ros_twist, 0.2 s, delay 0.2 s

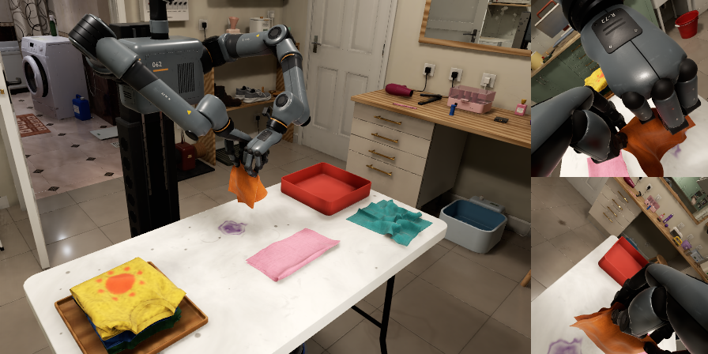R 494 -15 215, 9 0 -100, 2 100 0, 0, tips 17 45 121, 25 59 124, 6 56 124, -14 42 57. L 575 -14 218, -4 0 -100, 1 100 0, 0, tips 18 -44 120, 25 -60 124, 6 -59 123, -14 -43 56. Base. Camera 1385 -797 735, -63 65 -43, 70 71 4

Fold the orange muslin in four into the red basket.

right_twist: {linear: {x: -0.004, y: 0.002, z: 0.000}, angular: {x: 0.00, y: 0.00, z: 0.00}}
right_gripper: {position: 0.000}
right_thumb: {thumb_x: 0.000, thumb_y: 0.000, thumb_z: 0.000}
right_index: {index_x: 0.000, index_y: 0.000, index_z: 0.000}
right_middle: {middle_x: 0.000, middle_y: 0.000, middle_z: 0.000}
right_ring: {ring_x: 0.000, ring_y: 0.000, ring_z: 0.000}
left_twist: {linear: {x: 0.000, y: 0.000, z: 0.000}, angular: {x: 0.00, y: 0.00, z: 0.00}}
left_gripper: {position: 0.000}
left_thumb: {thumb_x: 0.000, thumb_y: 0.000, thumb_z: 0.000}
left_index: {index_x: 0.000, index_y: 0.000, index_z: 0.000}
left_middle: {middle_x: 0.000, middle_y: 0.000, middle_z: 0.000}
left_ring: {ring_x: 0.000, ring_y: 0.000, ring_z: 0.000}
cmd_vel: {linear: {x: 0.120, y: 0.003}, angular: {z: 0.30}}
